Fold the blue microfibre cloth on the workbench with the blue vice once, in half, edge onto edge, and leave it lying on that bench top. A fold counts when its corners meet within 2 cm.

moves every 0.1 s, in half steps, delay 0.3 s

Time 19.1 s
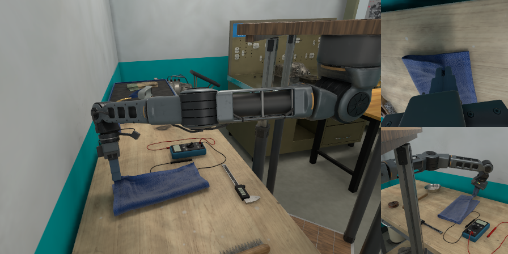C524 R434618408512594468468534588004e506547388

R497506504
hold
R503496501
hold
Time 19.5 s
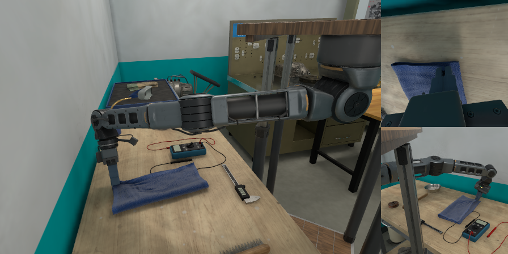C524 R430626412512594468468534588004e505553396

hold
hold
hold
R499476507
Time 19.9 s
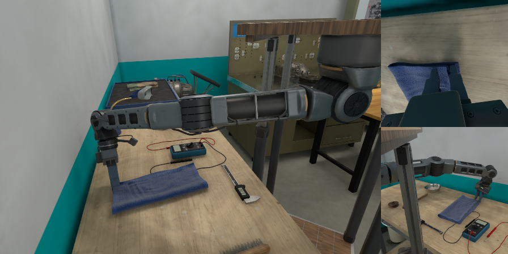C524 R430626412512594468468534588024e505554397

R496452515501500502540
R496432520512500505540
R496422515522500509540
R499418507530500510540
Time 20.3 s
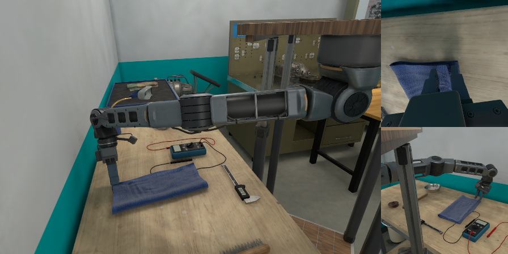C524 R430625413512594468468534588024e504553398

R504418503532500511540
R504426496530500512540
R505438493525500510540
R504464496516500505535
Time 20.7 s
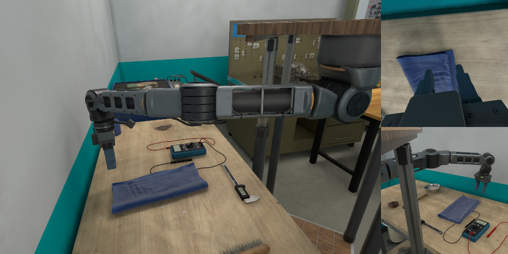C524 R429607416505599485466516593045e506543388

R504486498
hold
R503496501
hold
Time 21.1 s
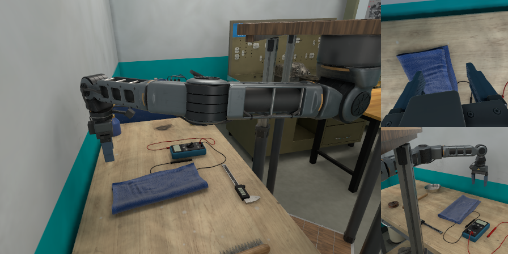C524 R429596415500600500466500594081e509537374

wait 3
R502498504
hold
R502496504
hold
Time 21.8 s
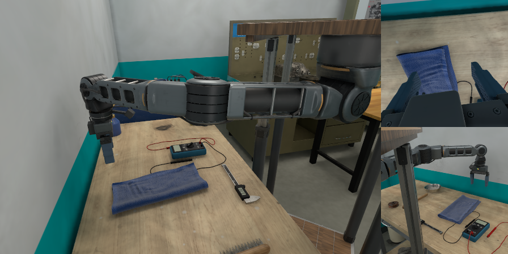C524 R429596415500600500466500594093e510537374

hold
R502510499497500504460
R504526498497500508460
R506538499496498511460
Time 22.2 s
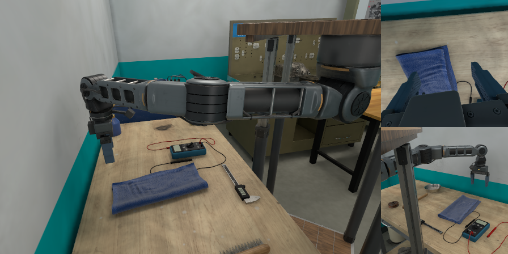C524 R429597415500600500466500594093e509537374

R505542497496498513500
R504544498494498514460
R504546498494498514460
R502546499496500515460
